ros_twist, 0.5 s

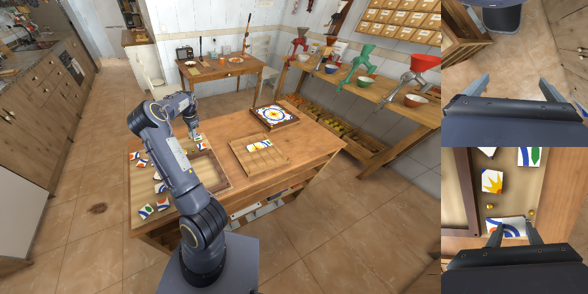R 277 -686 86, 1 0 -100, 69 -72 0, 48. L 405 184 324, 0 0 -100, 0 100 0, 110. Base. Head -79 47. Camera -12 -79 666, 13 -67 -73, -98 -20 0

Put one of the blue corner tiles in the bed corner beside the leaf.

right_twist: {linear: {x: -0.261, y: -0.065, z: 0.000}, angular: {x: 0.00, y: 0.00, z: 0.82}}
right_gripper: {position: 0.039}
left_twist: {linear: {x: 0.000, y: -0.001, z: 0.000}, angular: {x: 0.00, y: 0.00, z: 0.00}}
left_gripper: {position: 0.110}
cmd_vel: {linear: {x: 0.000, y: 0.000}, angular: {z: 0.000}}
head: {pan: 0.00, tilt: 0.00}
